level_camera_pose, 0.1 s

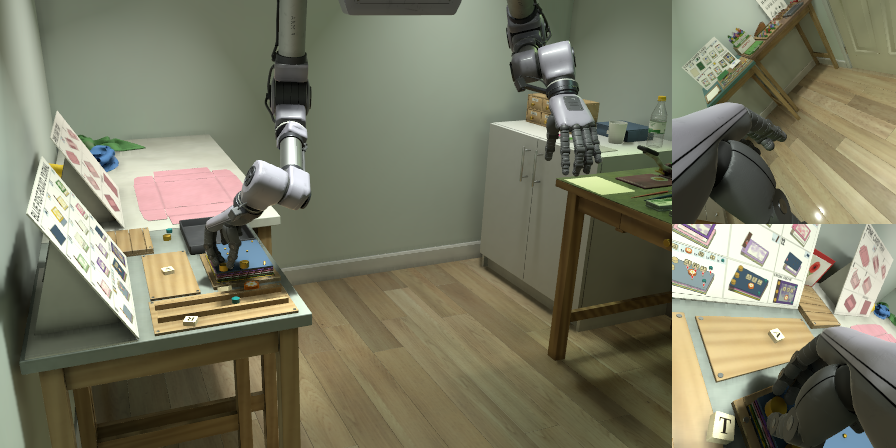R -244 546 1297, -3 100 2, -84 -3 54, 17, tips 13 31 124, 22 63 125, 5 61 124, -12 43 55, -28 40 51. L 466 329 1312, 0 100 0, -8 0 100, 96, tips 15 12 123, 26 -105 124, 5 -106 125, -16 -106 122, -40 -102 103. Base. Camera 595, 0 33 94, 100 0 0
R439636574497600502416497554017t500500500i500500500m500500500r500500500l500500500 L616582578500600500492500600096t500500500i500500500m500500500r500500500l500500500 B500500500

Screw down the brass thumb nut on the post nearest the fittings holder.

R439636575492600501401492512019t500499500i500501500m500502500r500500501l500499501
